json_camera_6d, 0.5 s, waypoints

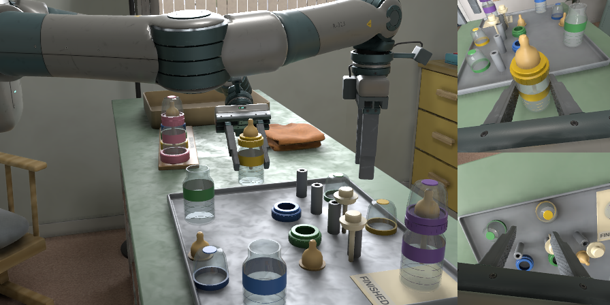R 244 22 955, 1 95 32, -14 31 -94, 67. L 50 23 1179, 13 74 -66, -99 6 -12, 55. Base. Camera 442, -2 -95 -31
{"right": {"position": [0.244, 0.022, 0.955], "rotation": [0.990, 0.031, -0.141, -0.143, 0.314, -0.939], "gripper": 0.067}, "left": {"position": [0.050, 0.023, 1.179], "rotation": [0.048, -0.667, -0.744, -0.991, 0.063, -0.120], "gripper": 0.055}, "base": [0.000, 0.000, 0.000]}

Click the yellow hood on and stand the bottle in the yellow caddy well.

{"right": {"position": [0.273, 0.076, 0.938], "rotation": [1.000, -0.027, 0.002, 0.010, 0.306, -0.952], "gripper": 0.067}, "left": {"position": [0.050, 0.023, 1.179], "rotation": [0.046, -0.668, -0.743, -0.991, 0.064, -0.120], "gripper": 0.050}, "base": [0.000, 0.000, 0.000]}
